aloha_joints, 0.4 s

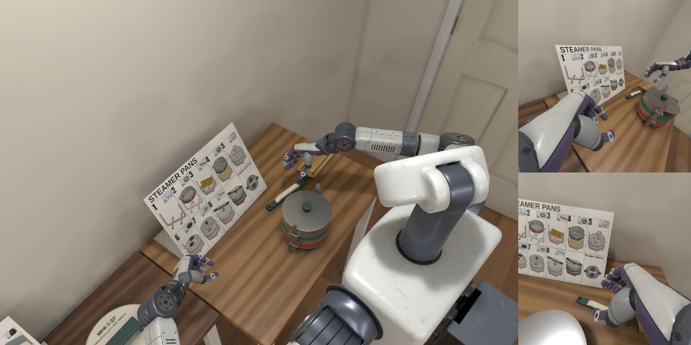R joints 31 61 -43 105 64 -42 44, 558 -246 169, 1 50 -86, 100 -1 1, 47, tips 15 18 125, 21 79 126, 4 80 126, -12 78 121, -28 78 109. L joints 11 59 -22 108 105 -49 6, 461 202 201, -26 -72 -64, -94 34 0, 11, tips 15 -29 124, 15 -65 125, 7 -43 74, -10 -41 66, -22 -39 60. Torso joints 850. Base. Camera -30 459 1233, 48 -44 -76, -70 -71 -3
[0.193, 1.037, -0.380, 1.881, 1.828, -0.860, 0.113, 0.11, 0.015, -0.029, 0.124, 0.015, -0.065, 0.125, 0.007, -0.043, 0.074, -0.010, -0.041, 0.066, -0.022, -0.039, 0.060, 0.543, 1.065, -0.758, 1.831, 1.115, -0.726, 0.765, 0.49, 0.015, 0.018, 0.125, 0.021, 0.079, 0.126, 0.004, 0.080, 0.126, -0.012, 0.078, 0.121, -0.028, 0.078, 0.109, 0.850, 0.000, 0.000, 0.000]

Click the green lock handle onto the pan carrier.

[0.190, 1.038, -0.379, 1.883, 1.829, -0.859, 0.112, 0.11, 0.015, -0.029, 0.124, 0.015, -0.065, 0.125, 0.006, -0.043, 0.073, -0.010, -0.041, 0.066, -0.021, -0.039, 0.060, 0.588, 0.942, -0.821, 1.567, 1.228, -0.698, 0.441, 0.37, 0.015, 0.025, 0.123, 0.021, 0.072, 0.125, 0.004, 0.074, 0.125, -0.012, 0.073, 0.121, -0.028, 0.075, 0.109, 0.850, 0.000, 0.000, 0.000]
